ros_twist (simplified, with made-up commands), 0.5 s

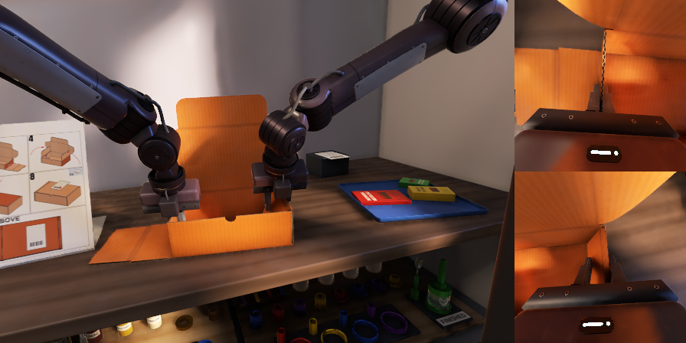R 438 -46 52, 52 -13 -85, -22 -98 1, 30. L 468 175 17, 30 -7 -95, -21 -98 0, 3. Base. Camera -129 178 293, 92 -29 -26, -32 -95 -5

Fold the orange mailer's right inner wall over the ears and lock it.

right_twist: {linear: {x: -0.003, y: -0.007, z: -0.030}, angular: {x: 0.01, y: 0.01, z: -0.01}}
right_gripper: {position: 0.020}
left_twist: {linear: {x: 0.000, y: 0.001, z: 0.000}, angular: {x: 0.00, y: 0.00, z: 0.00}}
left_gripper: {position: 0.000}
cmd_vel: {linear: {x: 0.000, y: 0.000}, angular: {z: 0.000}}
